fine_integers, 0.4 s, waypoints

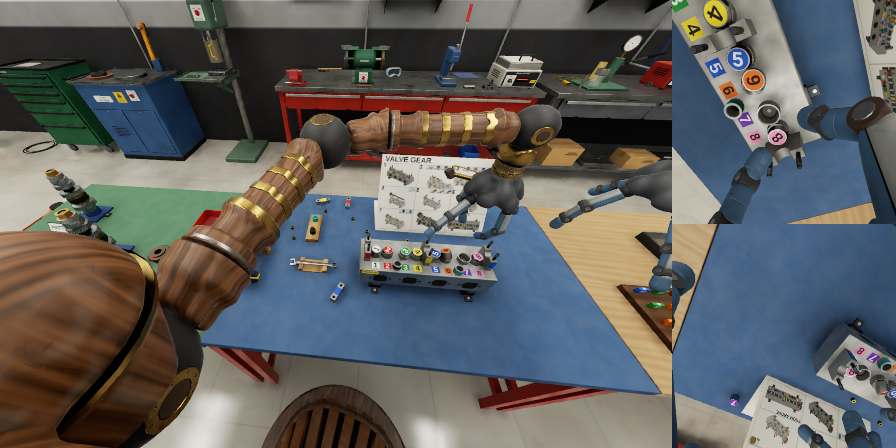R 653 -456 302, 0 0 -100, 0 100 0, 195, tips 0 -110 179, 146 0 157, 0 109 179, -146 0 157. L 668 -186 221, 0 1 -100, 79 61 0, 42, tips 0 31 179, 146 0 157, 0 -31 179, -146 0 157. Base. Head 20 46. Camera 113 23 693, 65 24 -72, 35 -94 0
65289,-45596,30224,3,-31405,-56,19540,0,-10969,17889,14591,2,15719,3,10939,17899,-14594,2,15716,66758,-18582,22106,-13862,-28183,-93,4221,0,3071,17920,14589,4,15729,-30,-3110,17924,-14639,21,15723,0,0,0,3533,7993

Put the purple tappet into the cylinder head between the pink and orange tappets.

65248,-45590,30242,2,-31405,-7,19540,0,-10955,17894,14614,2,15698,3,10935,17900,-14614,3,15698,66728,-18581,22114,-13866,-28186,-68,4294,0,3083,17920,14498,4,15751,-41,-3119,17928,-14548,21,15740,-888,-1710,2083,3530,7993
